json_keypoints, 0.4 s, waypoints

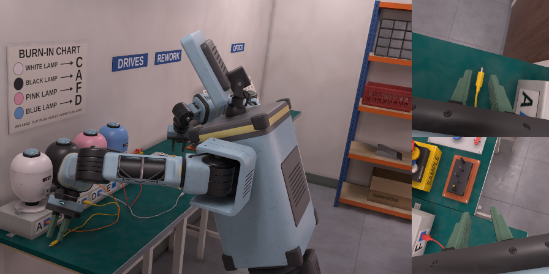R 457 -383 182, 21 -40 -89, -88 -47 0, 34. L 563 296 35, -1 50 -87, 100 1 0, 29. Base. Camera -322 1352 807, 34 -90 -28, -92 -38 10
{"right": {"points": [431.4, -335.3, 288.8, 480.6, -370.7, 181.8, 433.1, -395.9, 181.8]}, "left": {"points": [564.2, 235.8, 138.8, 588.1, 296.0, 34.8, 538.7, 295.3, 34.8]}, "base": [0.0, 0.0, 0.000]}

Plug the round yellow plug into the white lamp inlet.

{"right": {"points": [431.5, -335.3, 288.6, 480.7, -370.6, 181.7, 433.2, -395.9, 181.7]}, "left": {"points": [567.6, 233.7, 119.4, 591.3, 294.7, 15.8, 541.9, 294.0, 15.9]}, "base": [-0.1, 0.0, 0.000]}
